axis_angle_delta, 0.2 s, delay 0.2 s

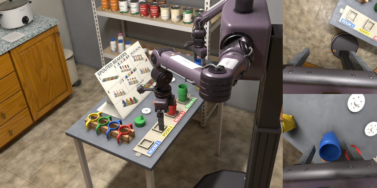R 265 -508 87, -1 0 -100, 58 -81 0, 80. L 342 310 299, 0 0 -100, 0 -100 0, 110. Base. Camera 128 1355 1183, 23 -78 -58, -97 -22 -8

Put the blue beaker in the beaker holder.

right position: 0.0 0.0 0.0; rotation: -0.07 -0.96 -0.25 0.2; gripper: 4.6
left position: 0.0 0.0 0.0; rotation: -0.59 -0.80 0.02 0.1
base: 0.0 0.0 0.0
